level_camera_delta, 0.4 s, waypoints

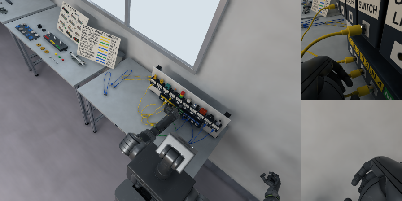R 762 1002 327, -21 26 94, 98 0 22, 14, tips 14 21 90, 15 58 92, 5 36 63, -8 34 55, -18 33 50. L 337 1327 928, 44 81 40, 75 -8 -65, 8, tips 15 -25 91, 15 -54 92, 6 -36 62, -8 -34 56, -18 -32 50. Base. Camera 1390, 10 79 60, 99 -13 0

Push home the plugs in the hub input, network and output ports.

R500500500500500500500t500499500m500500500r500500500l500500500 L502511500500500500501t500500500i499499500m500500500r500499500l500500500 B500500500
